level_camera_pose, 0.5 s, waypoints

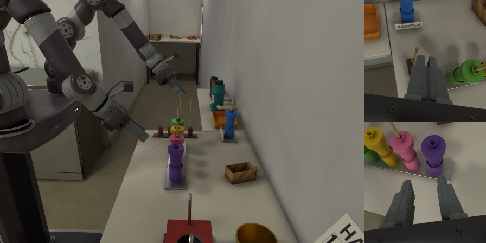R -115 340 704, 66 71 25, 36 0 -93, 34. L 4 317 1049, 66 72 -24, -35 1 -94, 4. Base. Camera 519, 1 39 92, 100 -2 0
R471585426566571525536500407034 L501579512566572476465501406004 B500500500

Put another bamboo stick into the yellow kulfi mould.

L501544497569563464454500411000
